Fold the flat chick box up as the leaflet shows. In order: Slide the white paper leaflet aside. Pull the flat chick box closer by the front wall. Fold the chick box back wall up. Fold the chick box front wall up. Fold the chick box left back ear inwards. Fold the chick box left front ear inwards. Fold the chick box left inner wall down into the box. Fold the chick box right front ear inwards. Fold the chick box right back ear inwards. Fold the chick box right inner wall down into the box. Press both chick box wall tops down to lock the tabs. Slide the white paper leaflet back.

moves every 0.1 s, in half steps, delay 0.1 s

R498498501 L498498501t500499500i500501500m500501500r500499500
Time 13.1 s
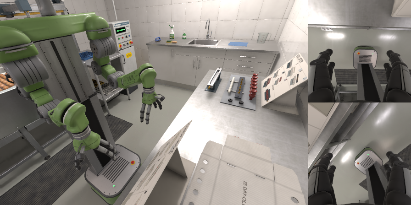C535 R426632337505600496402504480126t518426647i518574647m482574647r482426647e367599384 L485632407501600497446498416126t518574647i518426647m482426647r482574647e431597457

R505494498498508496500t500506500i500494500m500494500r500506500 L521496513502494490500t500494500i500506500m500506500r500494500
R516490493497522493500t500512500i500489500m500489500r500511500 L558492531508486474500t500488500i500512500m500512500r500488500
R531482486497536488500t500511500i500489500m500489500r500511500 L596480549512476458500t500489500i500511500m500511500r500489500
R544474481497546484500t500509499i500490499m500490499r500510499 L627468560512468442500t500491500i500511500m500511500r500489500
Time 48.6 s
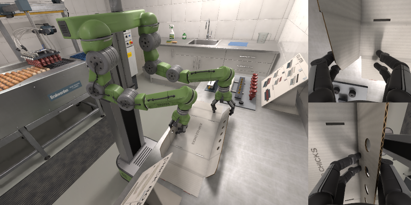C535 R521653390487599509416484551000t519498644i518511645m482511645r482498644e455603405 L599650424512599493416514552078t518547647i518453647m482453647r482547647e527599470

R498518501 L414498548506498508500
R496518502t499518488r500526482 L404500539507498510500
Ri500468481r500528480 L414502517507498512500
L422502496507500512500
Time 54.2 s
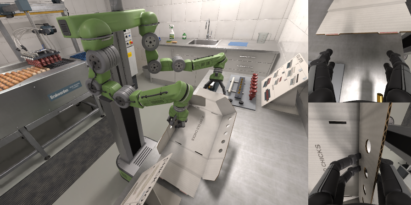C535 R519637388498596526414485549000t518498643i518511644m482510644r482497644e452597403 L594643459474580446413504549126t519573646i518426647m482426647r482574647e532595492

R505546511485500511500e511520506 L480502474486500508500
R509560516481500512500e511522511 L493502490481500512500
R509564516479500511500 L497506493481500511500
R504554509484498509500 L492502491484500509500
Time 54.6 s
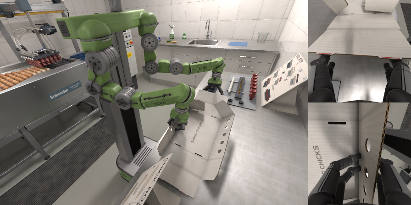C535 R520648389491598515416484551000t518498643i518511645m482510644r482497643e455602405 L590644452469572438413504548126t518574646i518426647m482426647r482574647e533596493

R500540504492498506500 L487490484492500506500t500501501
R494522501496500502500 L478462468500500500500
L469434452508500494500
R493518499 L462428438519500489500
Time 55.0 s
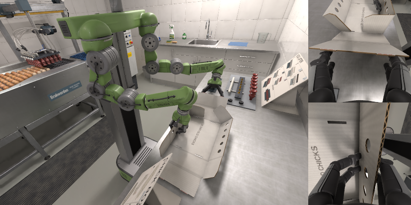C535 R521653390488599509416485552000t518499643i518511644m482510644r482497643e455604405 L587639447467569435413504548126t518575647i518426647m482426647r482574647e529593491

L461438434523500488500e459484470
L475462456514500492500t501499500
L491488484t501498500
L500498496500500500500
